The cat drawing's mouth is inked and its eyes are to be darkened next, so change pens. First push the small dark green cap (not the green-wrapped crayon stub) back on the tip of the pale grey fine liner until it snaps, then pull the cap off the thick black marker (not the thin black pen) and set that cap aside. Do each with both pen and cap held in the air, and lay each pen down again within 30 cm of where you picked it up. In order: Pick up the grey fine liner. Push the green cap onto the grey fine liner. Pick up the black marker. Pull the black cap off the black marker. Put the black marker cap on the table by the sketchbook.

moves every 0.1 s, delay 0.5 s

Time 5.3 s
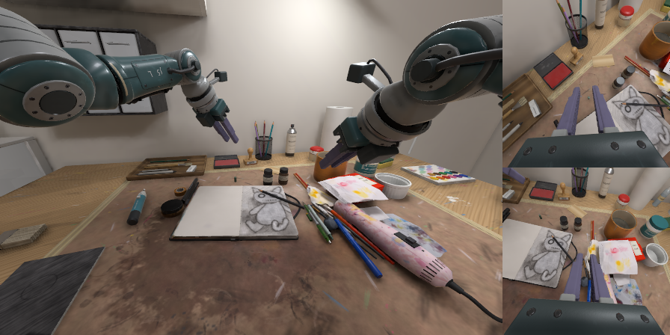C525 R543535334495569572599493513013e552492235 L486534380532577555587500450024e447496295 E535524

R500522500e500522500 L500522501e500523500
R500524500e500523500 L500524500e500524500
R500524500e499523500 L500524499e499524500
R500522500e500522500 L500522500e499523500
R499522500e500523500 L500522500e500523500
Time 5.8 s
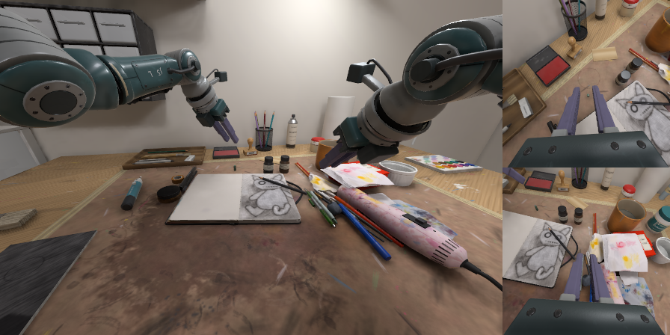C525 R543535334495569572599493513013e552492235 L486534380532577555587500450024e447496295 E535524

R500521500e500523500 L500521500e500523500
R500518500e501521500 L501518500e499522500
R500512500e501515500 L501512500e500515501
L500505501
hold
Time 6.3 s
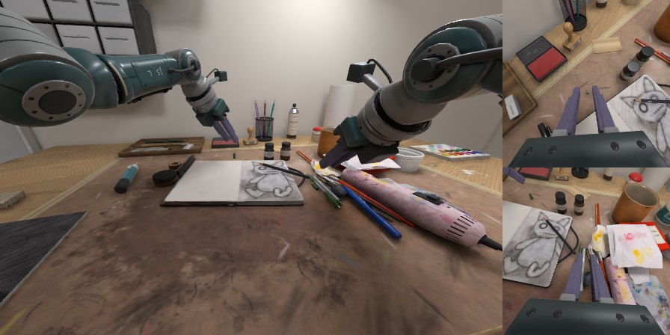C525 R543535334495569572599493513013e552492236 L486534380532577555587500450024e447496295 E535524

hold
hold
hold
hold
R499503500500501500487 L501502501
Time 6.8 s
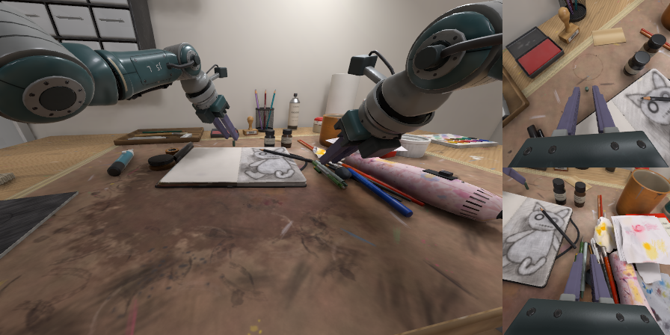C525 R543533334495569572599493513013e553490236 L486532380532577555587500450024e447494295 E535524

R498505501 L502504502
R497505501500501500500 L502505503
R497505502500501500500 L501505503
R498506501 L502505503
R499507500 L502504502
R501506499
